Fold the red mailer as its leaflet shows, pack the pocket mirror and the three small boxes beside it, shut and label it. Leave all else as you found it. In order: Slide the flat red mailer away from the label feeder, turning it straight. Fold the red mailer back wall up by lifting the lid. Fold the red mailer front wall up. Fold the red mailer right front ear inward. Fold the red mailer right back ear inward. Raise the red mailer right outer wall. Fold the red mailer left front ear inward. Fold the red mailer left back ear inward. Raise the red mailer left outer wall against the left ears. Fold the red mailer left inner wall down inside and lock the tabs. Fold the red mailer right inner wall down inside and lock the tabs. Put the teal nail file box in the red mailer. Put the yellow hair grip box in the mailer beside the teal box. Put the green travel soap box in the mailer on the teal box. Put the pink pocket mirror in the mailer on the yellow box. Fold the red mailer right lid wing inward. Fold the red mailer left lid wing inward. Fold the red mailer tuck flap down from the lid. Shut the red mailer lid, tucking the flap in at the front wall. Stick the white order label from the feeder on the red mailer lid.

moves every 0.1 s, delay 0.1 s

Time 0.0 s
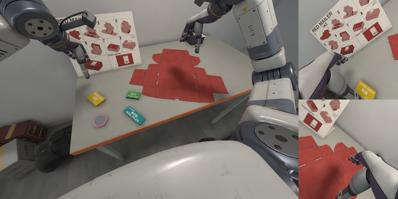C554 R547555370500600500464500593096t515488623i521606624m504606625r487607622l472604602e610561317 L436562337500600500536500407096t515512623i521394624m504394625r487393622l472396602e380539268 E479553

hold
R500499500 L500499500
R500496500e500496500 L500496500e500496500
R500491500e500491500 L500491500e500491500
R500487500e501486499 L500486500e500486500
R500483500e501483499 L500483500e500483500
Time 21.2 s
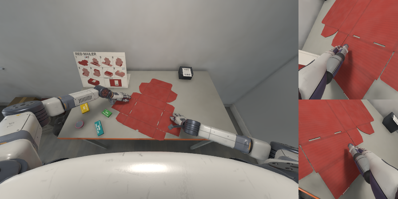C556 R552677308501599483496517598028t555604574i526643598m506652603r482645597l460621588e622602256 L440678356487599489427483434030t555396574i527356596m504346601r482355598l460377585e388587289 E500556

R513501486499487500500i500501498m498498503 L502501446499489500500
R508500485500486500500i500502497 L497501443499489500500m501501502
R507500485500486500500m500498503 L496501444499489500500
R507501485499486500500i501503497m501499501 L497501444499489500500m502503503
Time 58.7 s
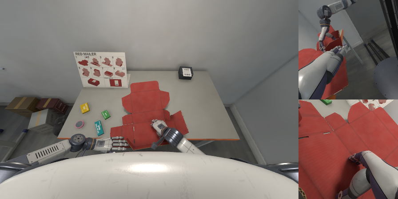C556 R514676301500600502448498586096t515492623i521606624m504607625r487607621l472604603e591628227 L445680274532595493406531490030t556396575i527357597m504346602r484356599l460377585e369589232 E500556

L494500539500498503500r499498497
L473502533500496502500
Rm500473501 L460502525500496502500
Rt500501500 L455502520500497501500e495491504
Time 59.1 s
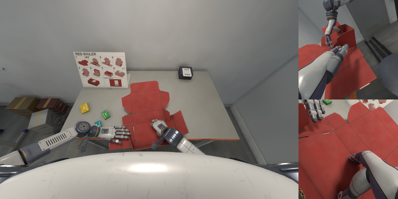C556 R514676301499600502448498586096t515492623i521606624m504607625r487607621l472604603e591628227 L444679290528596493405528489030t556396575i527357597m504347602r482356598l460377585e371593239 E500556

Rt501501500m500473501 L454503520500497501500
L462504528500497501500
L472507538500497501500
L482510546
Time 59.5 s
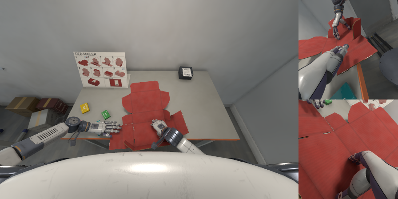C556 R514676301500600502448498586096t515491623i521606624m504606625r487607621l472604603e591628227 L428680297528596494405527485030t556396575i527357597m504346602r482355597l460377585e370592241 E500556

L489513548499498501500
Rm501479502 L501513543
L517511533
Rt499497501m500490504 L530505516e511509514
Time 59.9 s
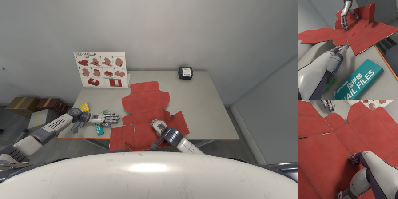C556 R514676301500600502448498585093t516492623i521606624m505593624r487607621l472604603e591628227 L421685317527596494405526482030t556396575i527357597m504346602r482355597l460377585e378601252 E500556

Rt499496500m499495504 L536497499499500500500e501501502
Rm499500504 L531487482498501500500
Rm499503504 L521480468496501499500
Rm499506504 L518479462495501499500
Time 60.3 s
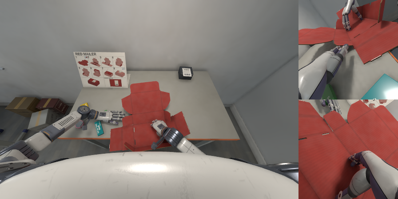C556 R514676301500600501448499585095t515488623i521606624m505590625r487607621l472604603e591628227 L434684318527596492405525482030t556396575i527357597m504346602r482355597l460377585e380603254 E500556

Rm499508503 L523483460494501498500
Rm499510503 L528489464495501498500
Rm499513502 L528495469i502499498
Rm499515502 L512501470499499499500i501499499
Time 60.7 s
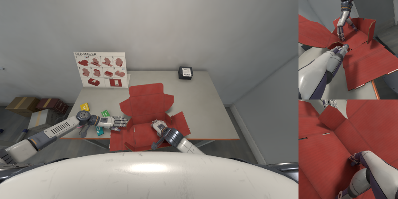C556 R514676301500600501448499586096t515488623i521606624m504592626r487607621l472604603e591628228 L442677303528595486405526481029t556396575i526357597m503347602r482355597l460377585e374597247 E500556

Rm499518501 L489506467500497498500
Rm499520501 L467509468501494498500m501500500e485476474
Rm499522500 L457509473503492497500i499501501
Rm499523499 L459510473504489497500
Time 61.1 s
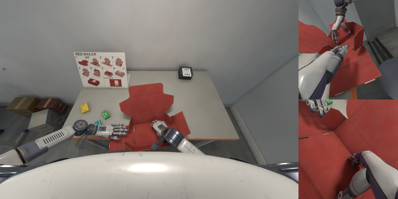C556 R514676301500600501448499586096t515488623i521606624m504595626r487607621l472604603e591628227 L440678289531594487407528477030t556396575i527356596m504347602r482355597l460377585e369591239 E500556

Rm499524498 L470511468505487497500
Rm499525498 L482512463506487497500
Rm499524497 L490513462507487497500e509499450
Rm499514498 L496510472505491498500e513505456
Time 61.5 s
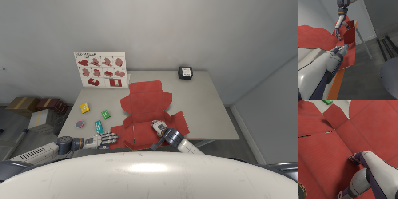C556 R514676300500600501448499586096t515488623i521606624m504603625r487607621l472604603e591628227 L428681278536593498412533465029t556396575i526357597m504347602r482355597l460377585e367583225 E500556

Rt500499500m499506499 L498505485
Rm500499501 L499501498500499500500
Rm500494502 L500501502
Rm500491503
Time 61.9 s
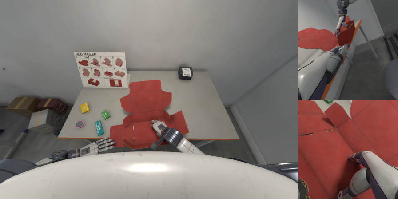C556 R514677300500600500448500586096t515488623i521606624m503622622r487607621l472604603e591628228 L427684269538592508417538458029t556396575i526357597m504347602r482355597l460377585e370584213 E500556

Rm500489503
Rm501486504
Rm501484504 L500501502
Rm501483504
Rt500502500i499501499m501480504
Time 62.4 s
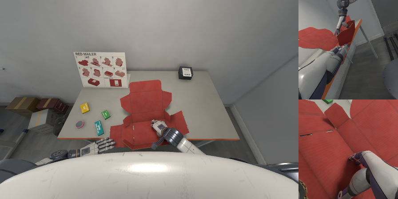C556 R514677301500600500448500586096t515487623i521605624m503620622r487607621l472604603e591628228 L427684268538592508417537458029t556396575i526357597m504347602r482355597l460377585e370584213 E500556

Ri499502499m501478504
Rt500503501m501477504
Rm501476504
Rt500504501m501475504
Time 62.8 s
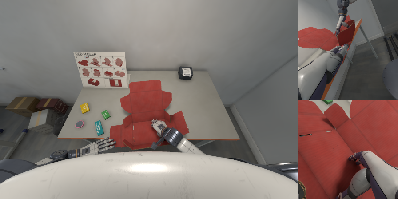C556 R514677301500600501448499586096t515486622i521605624m503615622r487607621l472604603e591628227 L427684268538592508417537458029t556396575i526357597m504347602r482355597l460377585e370585213 E500556

Rt500505501m501474504 L501500501
Rt500506502m501473505
Rt500507502i500499500m501471505
Rt500507502i500497500m501470504
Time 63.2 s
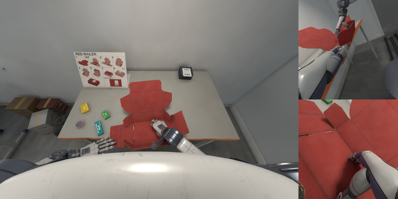C556 R514677301500600501448499586096t516486622i521606624m504614623r487607621l472604603e591628227 L427684268538592508417537458029t556396575i526357597m504347602r482355597l460377585e371585213 E500556

Rt500508502i500496501m501468504
Rt500507502i500499501m501469504
Rm500470503
Rt500505501i501503500
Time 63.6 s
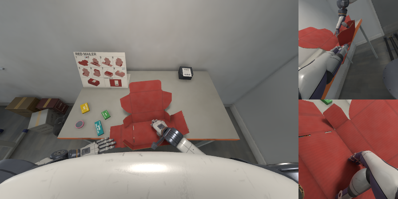C556 R514676301500600501448499586096t515491624i521603625m505607624r487607621l472604603e591628227 L427684268538592508417537458029t556396575i526357597m504347602r482355597l460377585e371585213 E500556

hold
Rm500477502
Rt500501500m500479503
Rt500500499m500480503
Rt500499499m500481503
Rm500483502
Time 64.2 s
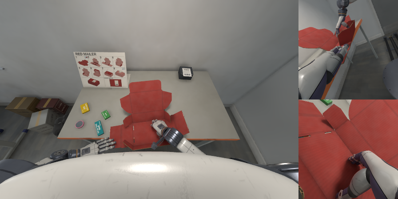C556 R514676301500600502448498585095t515493624i521604625m504601626r487607621l472604603e591628227 L427684269538592508417537458029t556396575i526357597m504347602r482355597l460377585e371585213 E500556

Rt500497500m500484503
Rt500496500m500485503
Rt500496500m500486503
Rm500487503
Rm500487503
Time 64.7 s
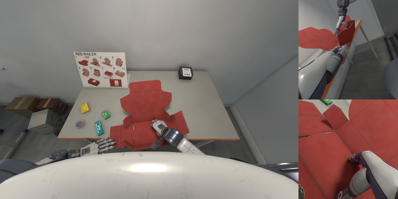C556 R514676301499600502448498586096t515488623i521604625m504602626r487607621l472604603e591628227 L427684269538592508417537458029t556396575i526357597m504347602r482355597l460377585e371585213 E500556

Rm500488503
Rm500489503
Le505505492
Rm500490503 Le511511482
Rm500491503 Le517515476
Rm500492502 Le520517475
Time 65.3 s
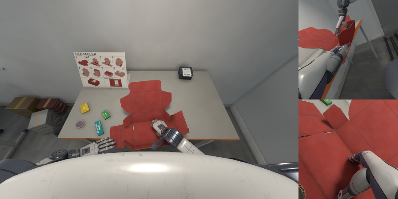C556 R514676301499600502448498586096t515488623i521604625m504602626r487607621l472604603e591628227 L427684269538592508417538458029t556396575i526357597m504347602r482355597l460377585e373587210 E500556

Rm500492502 Le523518476
Rm500493502 Le525520477
Le528522478
Rm499494503 Le525519483
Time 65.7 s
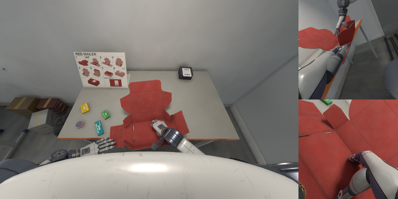C556 R514676301499600502448498586096t515488623i521604625m504603625r487607621l472604603e591628227 L427684269538592508417538458029t556396575i526357597m504347602r482355597l460377585e382594200 E500556

hold
Rm499495503
hold
Rm500495503
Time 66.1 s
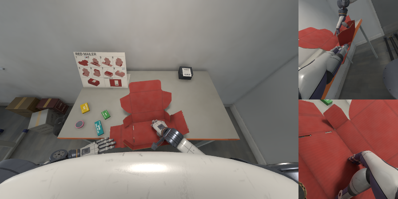C556 R514676301499600502448498586096t515488623i521604625m504604625r487607621l472604603e591628227 L427684269538592508417537458029t556396575i526357597m504347602r482355597l460377585e388599196 E500556

Rm500496503
L501501498500498500500
L505504486502494501500
Rm500497503 L509508472504489501500
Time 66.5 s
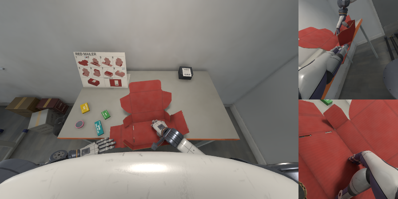C556 R514676301499600502448498586096t515488623i521604625m504604625r487607621l472604603e591628227 L427684268538592508418537457029t556396575i526357597m504347602r482355597l460377585e388598195 E500556

L513510461505485501500
Rm500498503 L513512460506483501500
L513519465506483500500
Rt501499500m500498502 L511527476506486498500
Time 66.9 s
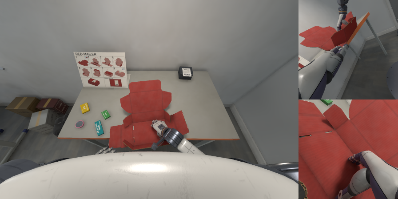C556 R514676301499600502448498586096t515488623i521604625m504605626r487607621l472604603e591628227 L432688253533591523428540444029t556396575i526357597m504347602r482355597l460377585e403596179 E500556

L509533493506490495500e534526503
L505531511506494494500
Rm499498502 L500520526
L497506532
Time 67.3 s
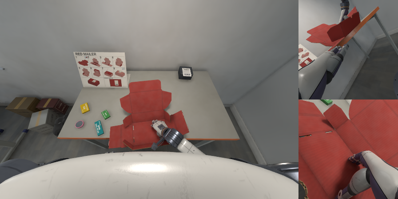C556 R514676301499600502448498586096t516487623i521604625m504605625r487607621l472604603e591628227 L435700252535587536439550439029t556396575i526357597m504347602r482355597l460377585e419605177 E500556

Rm500499502 L496497532
Rt500501500 L497491525
L498482516
Rt499501500m500499502 L499472508499502501500e484482491
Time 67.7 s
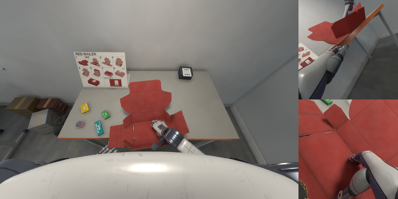C556 R514676301499600502448498586096t516487623i521604625m504605625r487607621l472604603e591628227 L434698263535587535439550439029t556396575i526357597m504347602r482355597l460377585e416609183 E500556

Rm500500502 L499462510497505503500e472474491
L501459516496509504500e461473500
L506463525496513505500m500499498
L510470530496516505500i500498498
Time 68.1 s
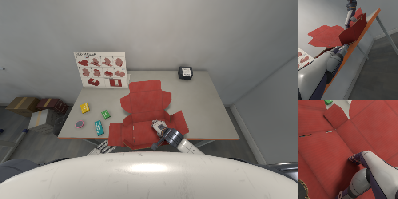C556 R514676301500600502448498586096t515488623i521604625m504606625r487607621l472604603e591628227 L434685266534589530433545442028t556396575i527358598m505348603r482355597l460377585e406601181 E500556

L513478534496517505500m499498498
L516484535496517506500m499499499
L518488535496517507500i500499498m500499499
Rm500500503 L520491532495515509500i500500499m500498497
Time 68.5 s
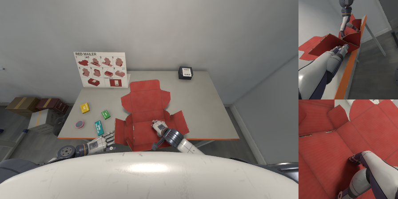C556 R514676301500600502449498586096t515488623i521604625m504606625r487607621l472604603e591628227 L439675279531594516416535459029t556396575i527356597m504348603r482355597l460377585e387597195 E500556

L525494524494511512500i500501500m498499499
Rt500501500 L526497516495506513500i500500501m496501501
L520499510496502511500m495505508
Rt500500501 L509499504497498507500m494507510
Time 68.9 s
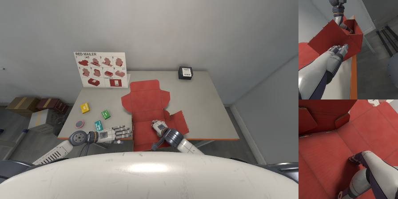C556 R514676301500600502449498586096t515488623i521604625m504606625r487607621l472604603e591628227 L448672286521597507407522471033t556396575i527356596m510340592r482355597l460377585e378598215 E500556

Rt500499500 L492495496498494504500m494508511
L476493489498492502500m493507509
Rm500500502 L463496483498491501500i500500499m492507509
L456502480498490501500m492508509
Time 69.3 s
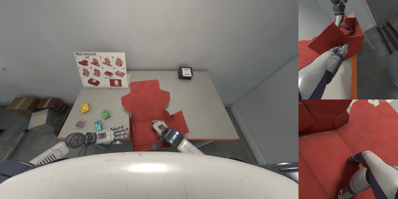C556 R514676301499600502448498586096t515488623i521604625m504606626r487607621l472604603e591628227 L444668284516598507408517466031t556396575i527356597m506344599r482355597l460377585e375593214 E500556

L452510479499491500500i500500499m494506506
L454513479498492499500m499501501
L464509481495492496500i500500501m503497497
L473502483491492492500m504496496
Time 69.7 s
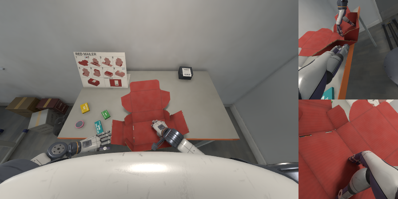C556 R514676301499600502448498586096t515487623i521604625m504606626r487607621l472604603e591628227 L428671276516598508412518456027t556396575i527357596m500351606r482355597l460377585e373582203 E500556

L480497486489492489500m503497497
Rt500501500m500501501 L483494487488492489500
L486494488489493489500i500500499
L490495491491495491500
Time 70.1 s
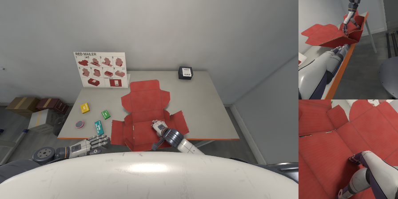C556 R514676301499600502448498586096t515488623i521604625m504606625r487607621l472604603e591628227 L419669267531595496422523442030t556396575i527356597m504347602r482355597l460377585e376580196 E500556

L494498496495497495500i500500499
hold
Rt501500500 L500501502499500500500
hold
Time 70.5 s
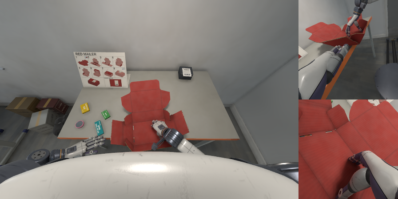C556 R514676301500600502448498586096t515488623i521604625m504607625r487607621l472604603e591628227 L417668265538592492426525438030t556396575i527357596m504347602r482355597l460377585e377580194 E500556

Rt500499499
Rt500497499m500500503 Lt505503502i500502504m500501501
Rt500496498 Lt520524515i498510511m500509508r501503504l500500501
Rt500499500 Lt519553533i496524521m500525517r502512511l503503505
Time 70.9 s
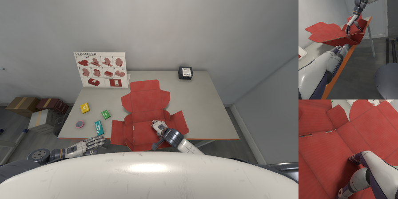C556 R514676301500600502448498586096t515487622i521604625m504606625r487607621l472604603e591628227 L417668265537592491426524438031t559398576i527357598m504347603r482355597l460377585e377580195 E500556

Rt500501501 Lt493580545i495533523m500532519r504527520l506508509
Rt500503501 Lt448591535i497525515m500535513r504527517l509514514
Rt500502501 Lt447565518i498516508m500523507r503519510l509514512
Lt461532503m500513502r502514506l506510508
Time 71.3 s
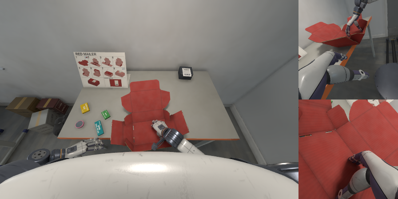C556 R514676301499600502448498586096t515487622i521604625m504606625r487607621l472604603e591628227 L417668265537592491426524438076t558475622i522388622m504381623r486379616l466385594e377580195 E500556

Lt484514497
Lt491507498
R502512499494500497500m500501502 L501498511497497498500
R501509500495500498500 L503494523494494495500
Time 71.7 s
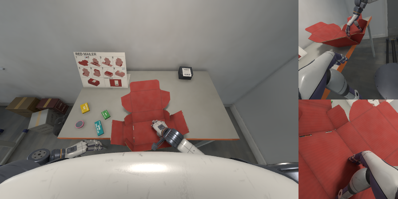C556 R514676301499600502448498586096t515488623i521604625m504606625r487607621l472604603e591628227 L417668265538592491426524438096t517512623i521395624m504394625r488393622l472395602e377580195 E500556

R500503501497500499500 L506490534491491493500e488504524
R500497501498500499500 L507488540489489491500e487504529
R499488498496501498500 L508487542488488491500e488505531
R497478494493503497500m500500499 L508486542488487490500e491506529
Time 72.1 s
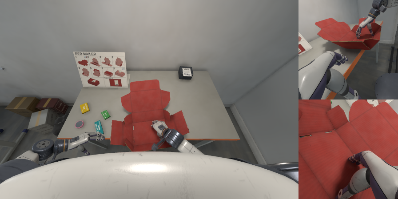C556 R514675299500600502449498586096t515488623i521604625m504607627r487607621l472604603e591628225 L420664278549586485437522425096t515513623i521395624m504394625r488393622l472395602e373581202 E500556

R496474487490506495500m500499498 L508486541488487490500e492506528
R495474481487509494500 L507486541489487490500e494507528
R497478473487508494500 L507489541489488490500
R499484465489506495500 L506491539489489490500
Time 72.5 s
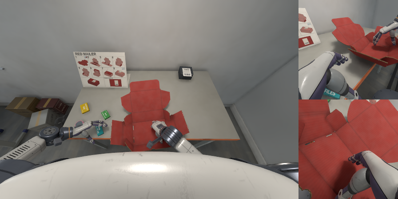C556 R513665293505599488458513590096t515488623i521604625m504606625r487607621l472604603e585630226 L424657294563575481455516412096t515513623i521395624m504394625r488393622l472395602e369584214 E500556

R503494461492503496500 L504497535489490489500
R504504464495501498500 L502503531490490487500
R503516478 L500508528490491485500
R501524496 L500509528491492485500
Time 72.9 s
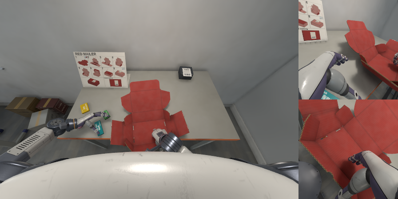C556 R514663280509597478462523589096t515488623i521604625m504606625r487607621l472604603e582630219 L426656307575563480468509406096t515513623i521395624m504394625r488393622l472395602e371591224 E500556

R498522511 L500509529491493485500
R497514519 L501510529491494487500
R498509517 L507512531494499492500e516521533
R499510510 L515516533500507499500e517519544
